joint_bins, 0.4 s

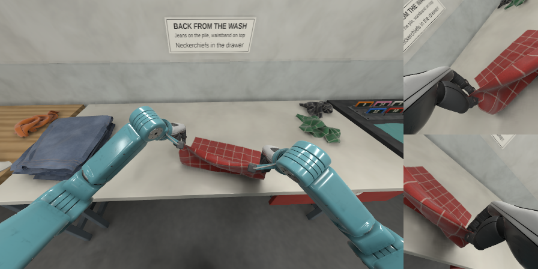R joints 33 33 -32 137 13 -112 56, 438 -212 940, 5 -1 -100, 97 -25 5, 0, tips 12 44 122, 17 54 125, 4 53 124. L joints 53 21 -44 109 29 -90 34, 537 85 951, 4 -1 -100, -95 31 -4, 0, tips 16 -46 122, 23 -53 126, 3 -45 123. Torso joints 297. Base. Head 0 42. Camera 156 0 1358, 74 0 -67, 0 -100 0

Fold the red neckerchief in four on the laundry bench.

128 128 129 110 127 142 125 0 128 128 128 128 128 128 128 128 128 137 119 121 94 127 149 121 0 128 128 128 128 128 128 128 128 128 128 128 128 128 128 128
